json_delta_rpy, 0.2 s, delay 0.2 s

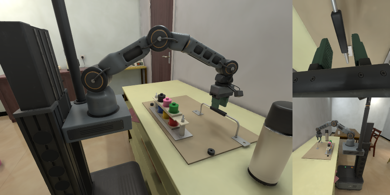R 625 -167 885, 0 0 -100, -100 -2 0, 39. Base. Camera 90 -632 1181, 28 89 -37, 95 -31 -4

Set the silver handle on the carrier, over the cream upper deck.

{"arm": {"position": {"x": 0.5, "y": -0.9, "z": -15.1}}}
